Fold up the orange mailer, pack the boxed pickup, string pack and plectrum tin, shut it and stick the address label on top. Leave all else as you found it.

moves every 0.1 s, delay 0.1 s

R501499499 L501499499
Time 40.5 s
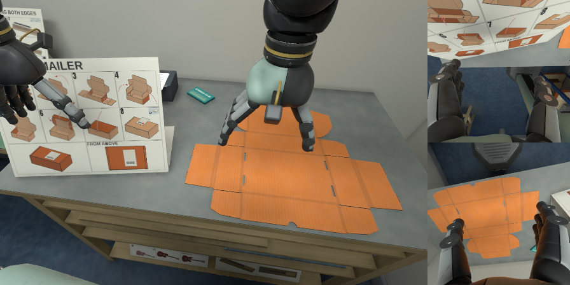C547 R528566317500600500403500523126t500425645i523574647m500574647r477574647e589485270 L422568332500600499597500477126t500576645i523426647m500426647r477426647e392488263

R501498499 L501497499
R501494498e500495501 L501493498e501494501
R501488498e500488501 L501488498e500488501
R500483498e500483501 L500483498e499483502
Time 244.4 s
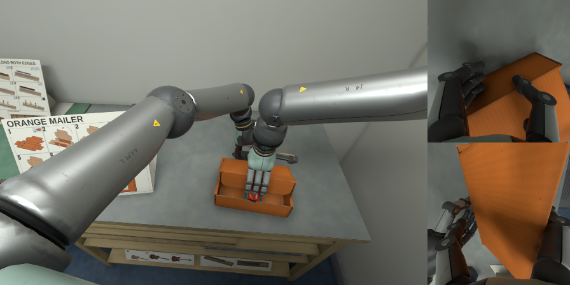C547 R540640349503598519484519403122t500429645i523569646m500569646r477569647e590530300 L542658373529591470580460455049t500534645i523467647m500467647r477467646e483562327

R495486467508500499500m500501501r500501501
R495482471506500499500i500500501r500501500
R495478475505500499500t500502500i500499500m500500499
R496473483501500499500t500505500i500497499m500497499r500497499e500480492 Lt500501500
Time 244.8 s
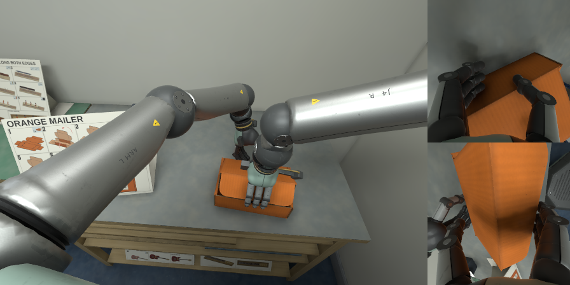C547 R537634336505595530484530406126t500426645i523572647m500572647r477572647e593525297 L542658373529591470579460455050t500535645i523467647m500467647r477467646e483562327

R498469492495500500500t500508500i500493499m500494499r500493499e503479490
R499466498491500501500t500510500i500491500m500491500r500491500e506481489
R500466500490500502500t500510500i500490500m500490500r500490500e505485490 Lt500500499
R500476500493500501500t500508500i500490500m500489500r500490500
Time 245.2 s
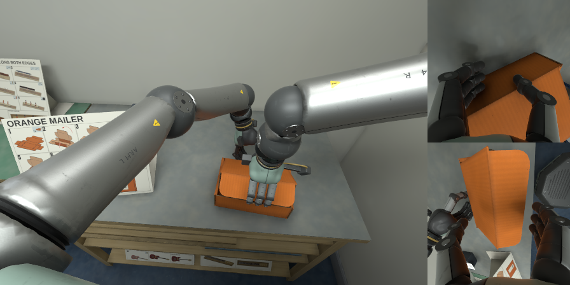C547 R537621332504597525484526405114t500434645i523565647m500565647r477565647e594516293 L542658373529591470579460455051t500536645i523467647m500467647r477467646e483562327

R499490499497500501500t500506500i500489500m500489500r500489500
Rt500505500i500489500m500489500r500489500
Rt500506500i500489500m500489500r500489500 Lt500499500
Rt500507500i500496500m500495500r500490500
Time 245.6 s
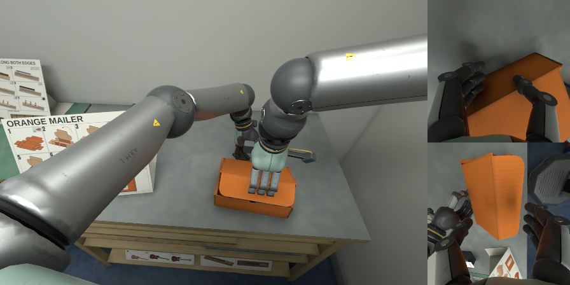C547 R537614332503598519484519403092t500442645i523552647m500552647r477553647e596513291 L542658373529591470579460454050t500535645i523467647m500467647r477467646e483561327

R499499499t500508500i500495500m500495500r500496500
Rt500509500i500496500m500496500r500497500 L498499497
Rt500499500i500499500m500499500 L497498497
R499499499t500507500i500494500m500494500r500493500 L498498497
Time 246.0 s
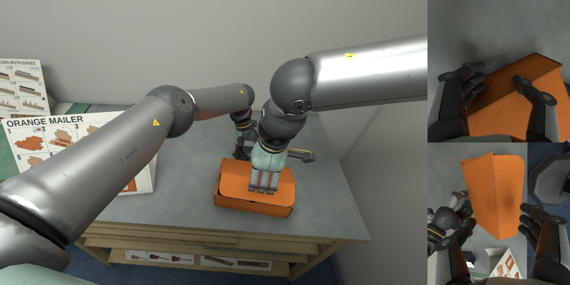C547 R537614332503598519484519403078t500450646i523545647m500545647r477545647e595513291 L542658373529591470579460454050t500535645i523467647m500467647r477467646e483561327

Rt500500499i500499500m500499500r500499500
Rt500504499m500499500
Rt500504500i500498500m500498500r500499500
R500502500499500500500t500499500i500501500m500501500r500501500
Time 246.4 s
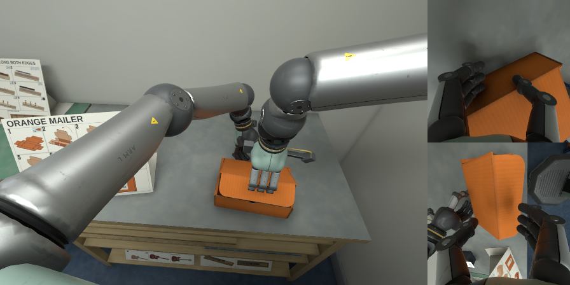C547 R536614332503598519484519403072t500453645i523542647m500542647r477542647e595513291 L541658373529591470579460455049t500534645i523467647m500467647r477467646e482561327

R499512501498501500500t500502500
R499521503497501500500 Lt500501501
R500523504497501500500
R500521504498501500500
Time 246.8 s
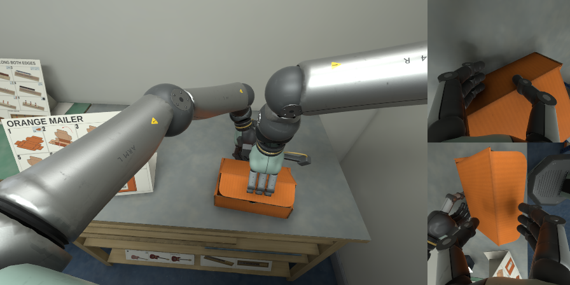C547 R536621333503599515483516403071t500454645i523543647m500543647r477542647e594516293 L541658373529591470579460454050t500535645i523467647m500467647r477467646e482561327

R500518502499501500500
R500514503
R501515506501500500500
R502516509
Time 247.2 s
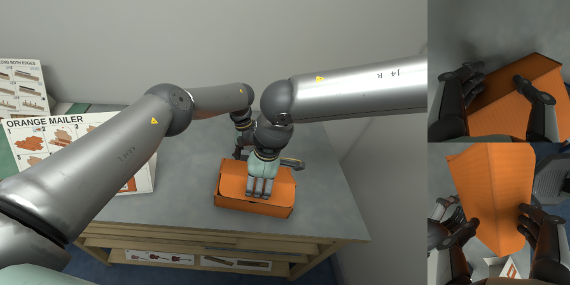C547 R537629335503599514481514403070t500455645i523543647m500543647r477543647e593522296 L541658373529591470579460454050t500535645i523467647m500467647r477467646e482561327

R502515512e495509505 Lt500500499
R503511517499500500500
R504508520495500501500i500499500m500499500
R503506518494500502500i500498500m500498500
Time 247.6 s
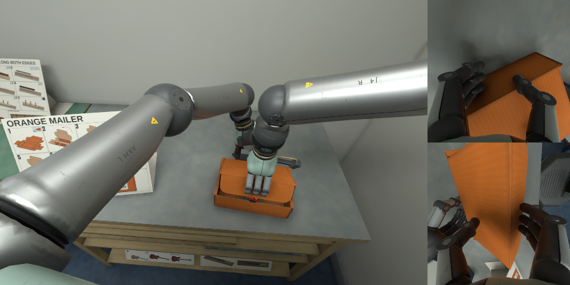C547 R538635342503599512482512402072t500455645i523545647m500545647r477545647e591526299 L541658373529591470579460455049t500534645i523467647m500467647r477467646e482561328

R502503511497500501500i500497500m500497500r500497500
Ri500496500m500496500
Rr500496500
Ri500495500m500495500r500495500
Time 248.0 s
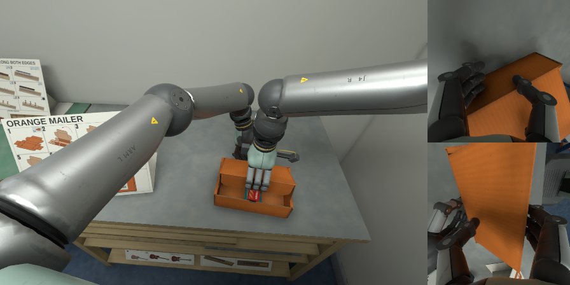C547 R538636345501600507482507402072t500455645i523545647m500545647r477545647e589528300 L541658373529591470580460455049t500534644i523467647m500467647r477467646e482561327

R500501500
R500504497i500495500m500495500r500495499 Lt500501501
R499507494504500499500i500495500m500495500 Lr500501501
R499509491508500498500r500496500
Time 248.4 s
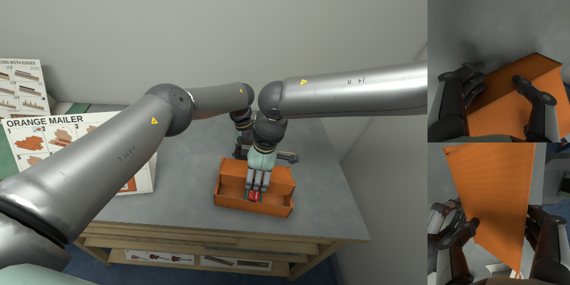C547 R538637345501600507482508402070t500455645i523543647m500543646r477543646e589529300 L541658373529591470580460455049t500534645i523467647m500467647r477467646e482561327

R498509490510500498500r500497500
R498510492508500499500 Lt500502500
R499510493505500499500
R499507493501500500500r500499500 Lr500501499
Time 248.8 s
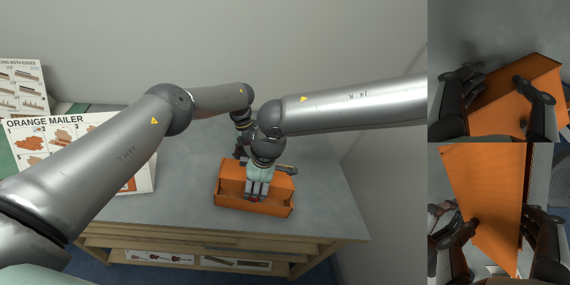C547 R538642342504598519482520404070t500454645i523542647m500542646r477541646e590530300 L541657373529591470580460455049t500534645i523467647m500467647r477467647e482561328

R498505492497500501500t500502500i500499500m500499500
R498505490495500501500t500504500
R498506488493500501500
R498507487491500501500t500507500m500499500r500499500
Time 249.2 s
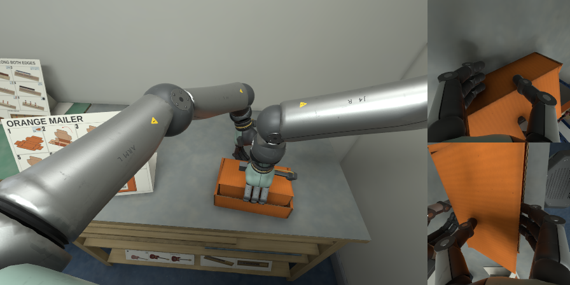C547 R537644339503599517482517403074t500450644i523542647m500542647r477542646e591532300 L541658372529591470579460454050t500535645i523467647m500467647r477468646e482561327

R498508489490500502500t500506501m500498500r500498501 Lt500499500r500499500
R498509492492500502500t500509501i500497500m500497500r500497501
R498509494494500501500t500512500i500495500m500495500r500495500
R499506494
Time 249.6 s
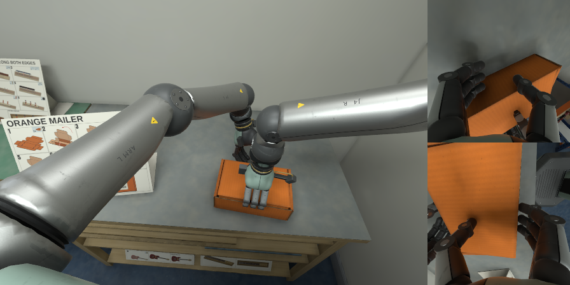C547 R537647335501600506481507402073t500450645i523541647m500541647r477541647e591535301 L541658372529591470579460454050t500535645i523467647m500467647r477467646e482561327

R499503496t500507500i500498500m500498500r500497500
Rt500506500i500497500m500498500r500497500
Rt500505500
Rt500504500i500498500
Rt500503500r500498500
R500497498t500502500i500499500m500501500r500499500 L499495500
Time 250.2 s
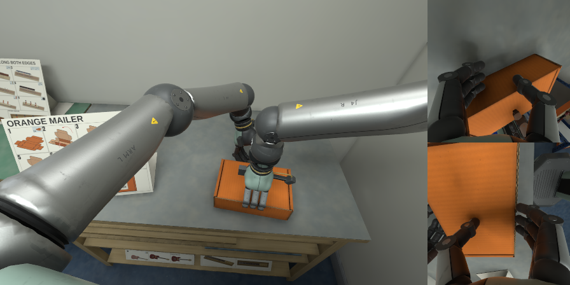C547 R536648335501600505481505402064t500455645i523539647m500537647r477539647e590536301 L541658373529591470579460454050t500535645i523467647m500467647r477467646e482561328

R500482499498501500500e501487497 L499481505
R502470502499506501500t500506500i500497500m500498500r500497500 L498466508
R507475506499516501500t500508500i500496500m500496500r500496500 L492456506
R512488511499524501500t500502500i500498500m500498500r500498500 L483455501500498501500
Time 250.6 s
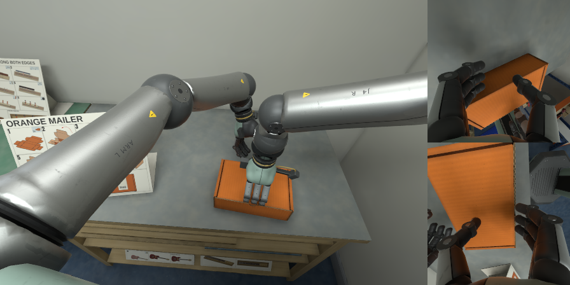C547 R537640335500600504474504403060t500459645i523537647m500537647r477537647e591531299 L541648375529591470579460454050t500535645i523467647m500467647r477467646e482556327

R514495515500529501500t500503500i500496500m500496500r500496500 L474461495499493503500
R515498516500531500500t500505500i500493500m500493500r500494500 L467471488498488506500
R515498516500531500500t500508500i500490500m500490500r500490500 L460477482498483509500
R515497515500531501500t500511500i500494500m500495500r500490500e503505500 L457481478499480510500
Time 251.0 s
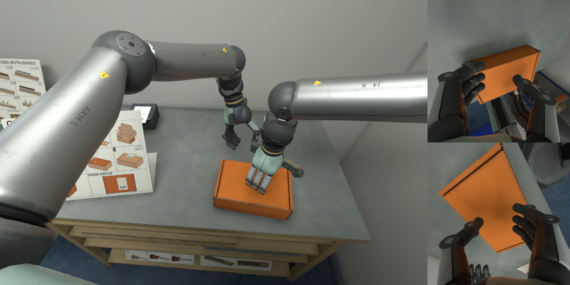C547 R544638343501600503435502424050t500463645i523532647m500531647r477532647e595533299 L529632373527592473587465466050t500535645i523467647m500467647r477467646e467540332

R516497515500532501500t500511500i500495500m500495500r500495500e503506500 L455482476499478511500
R516497515500531500500t500505500i500496500m500496500r500496500 L456483477499478510500
R517498515500531500500t500505500i500496500 L457483477499477510500
R516497515500530501500t500509498i500494499m500495499r500494499 L458483478499478509500
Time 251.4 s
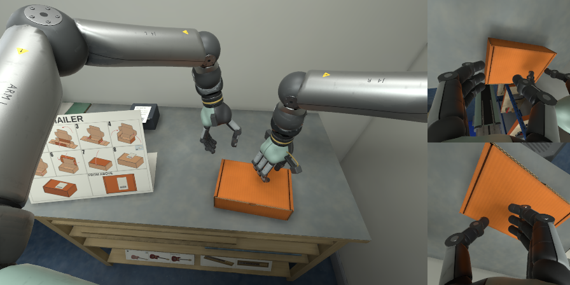C547 R551636350501600502407501464034t500473645i523525647m500525647r477524647e597535299 L510624364521596481598479499050t500535645i523467647m500467647r477467646e442532332

R516498515500531501500t500500501i500499500m500499500r500499500 L457483478500478509500
R517498515500531500500t500500501 L456483477500477509500
R516498515500531500500 L457483477501477508500e465486484
R515497515500531500500t500499500e492500504 L457483478501477508500e468482481
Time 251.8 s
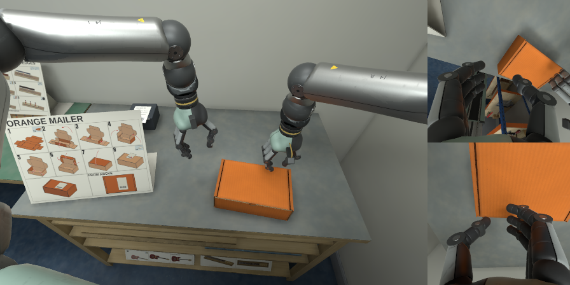C547 R559636357500600501401500510029t500476645i523523647m500523647r477522646e598539299 L491617355514598487594491533050t500535645i523467647m500467647r477467646e421528327

R516497515500531500500e489498504 L457483478501477507500e470480478
R516497515500531500500e490504504 L458484478502477507500e469485477
R517497515500531500500e490506505 L457483478503476507500e470486475
R517498515500531500500e487503505 L457483478503476506500e471488473
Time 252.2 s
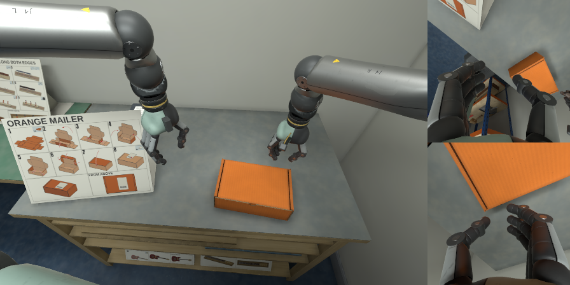C547 R566635365500600500417500556030t500475645i523523647m500523647r477523647e596540300 L472610346507600494577499564050t500535645i523467647m500467647r477467646e406520316

R517498515500531500500e485505506 L458482477503477506500e471492472
R514497513501527500500 L464485480503480505500e477493475
R508498506500515500500 L480492489501489503500e490493486
L495497496
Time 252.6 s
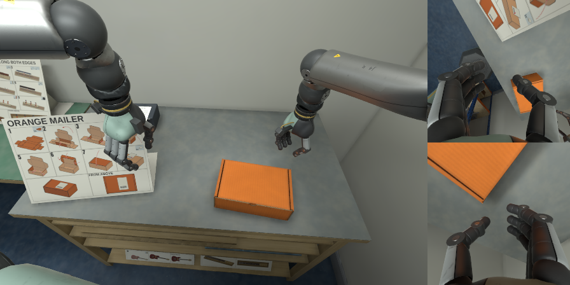C547 R572634371500600500447500585030t500475645i523523647m500523647r477523647e592542302 L455604337501600500553499585050t500535645i523467647m500467647r477467646e392516303

hold
hold
L501499499500500500500
hold
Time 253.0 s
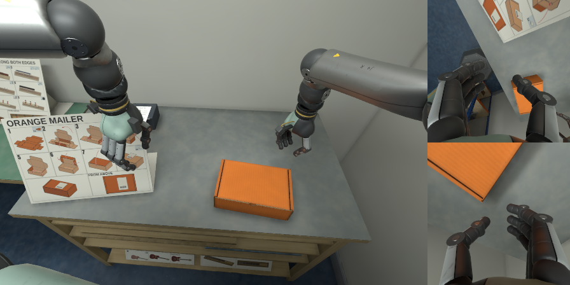C547 R572634371500600499448500585030t500475645i523523647m500523647r477523647e590542302 L454603337500600499553501585050t500535645i523467647m500467647r477467646e391515302

R500498497
L501499498
hold
hold
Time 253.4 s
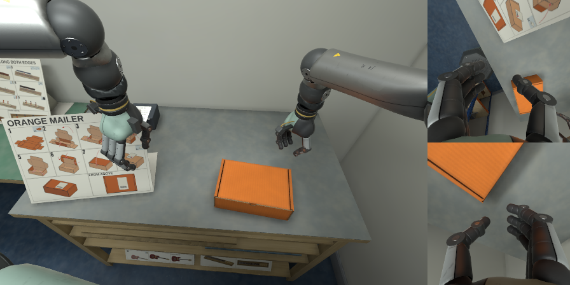C547 R572634371500600499448500585030t500475645i523523647m500523647r477523647e591542302 L454603337500600500553500585050t500535645i523467647m500467647r477467646e392515302

hold
hold
B501504506
R501499498 B504512519
B508522536
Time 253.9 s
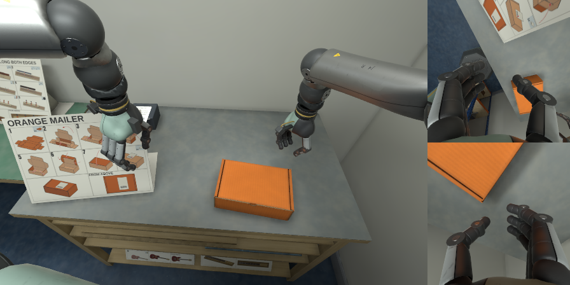C547 R572634371499600499448500585030t500475645i523523647m500523647r477523647e590542302 L454603337500600500553500585050t500535645i523467647m500467647r477467646e391515302

R495499500500500499500 B511531550
B512537560
B513540565
B512540566
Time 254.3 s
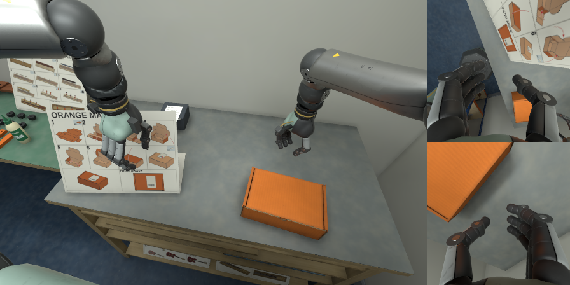C547 R571634371500600499448500585030t500475645i523523647m500523647r477523647e590542302 L454603337500600499553501585050t500535645i523467647m500467647r477467646e390515302

B511536559
B509530550
B507520535
B504511519
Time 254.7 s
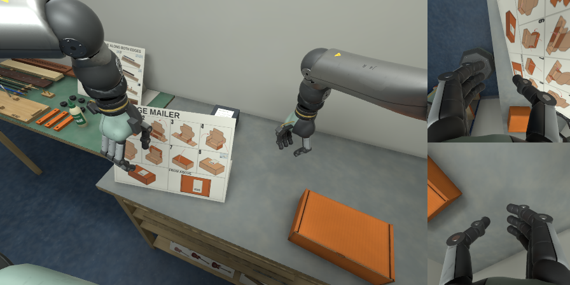C547 R573634370501600499448501585030t500475645i523523647m500523647r477523647e593541301 L455604337501600499553500585050t500535645i523467647m500467647r477467646e393515301

hold
hold
hold
hold
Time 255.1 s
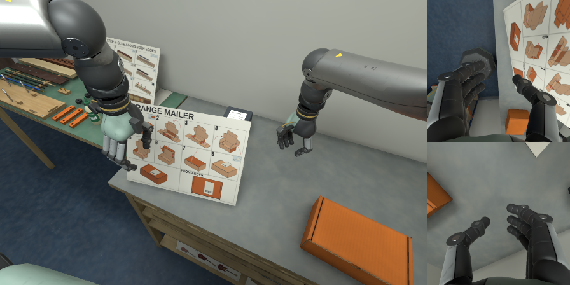C547 R573634371500600500448500585030t500475645i523523647m500523647r477523647e592542302 L455603337500600500553500585050t500535645i523467647m500467647r477467646e392515302

hold
hold
hold
hold
